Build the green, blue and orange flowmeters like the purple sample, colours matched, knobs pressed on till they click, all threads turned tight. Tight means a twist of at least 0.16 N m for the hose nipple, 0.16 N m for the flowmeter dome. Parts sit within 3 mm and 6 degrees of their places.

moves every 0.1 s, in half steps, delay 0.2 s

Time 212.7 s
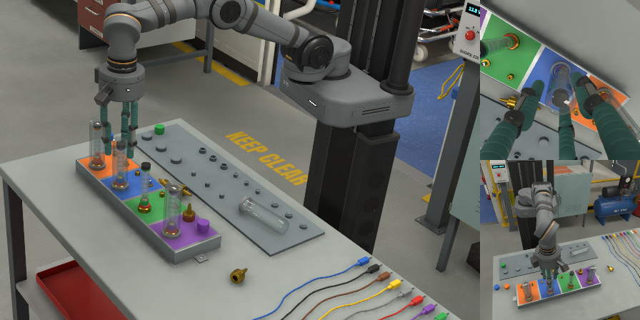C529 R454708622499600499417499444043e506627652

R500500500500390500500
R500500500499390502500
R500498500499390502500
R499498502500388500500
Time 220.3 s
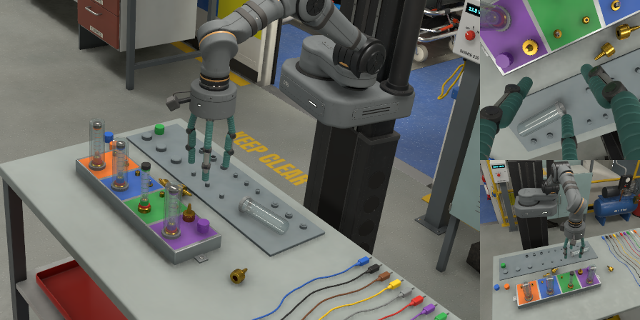C529 R510710609500600500414500552076e553618645

R594530478501468498500
R591532479501470498500e549492489
R582532480503480503500e549490484
R571530482506490507500e545496478
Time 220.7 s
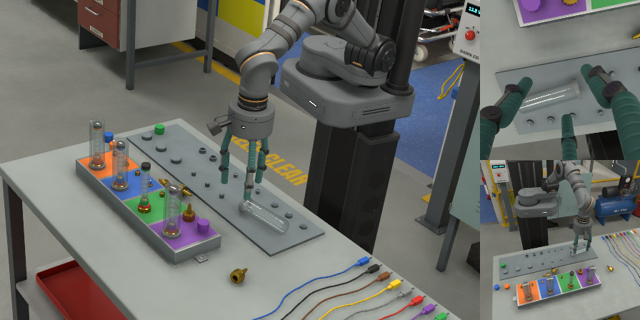C529 R531717604500600500404500529076e565617643

R547532488507496505500e526504478
R521530495505498504500e508508479
R503518499e503506493
hold
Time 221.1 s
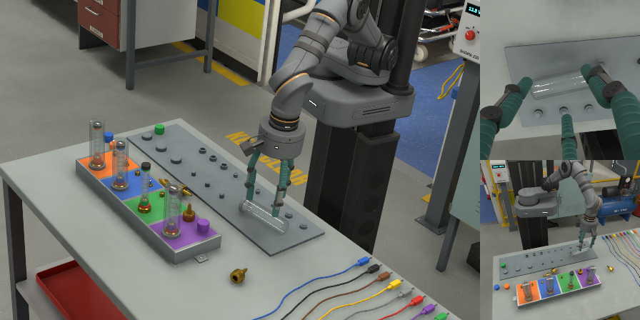C529 R542724601495600505403494524076e572617638

R502500501
hold
R500504500
R499514502
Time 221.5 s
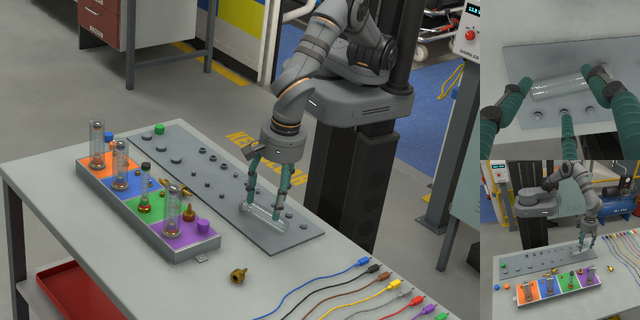C529 R542725601495600504403494524076e572617638

R499526502
R497538501
R497546501
R497542503
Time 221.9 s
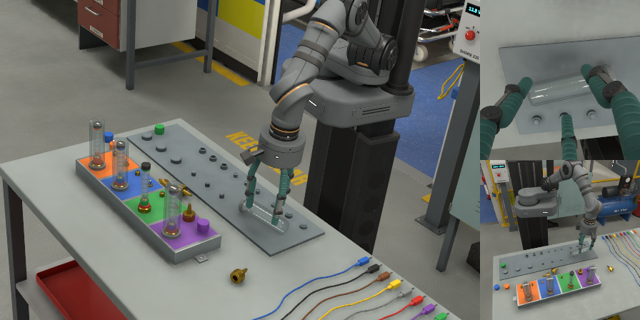C529 R542730601495600505403494524076e571620637

R499530502
R499518502
R500508500
R500502500500502500500
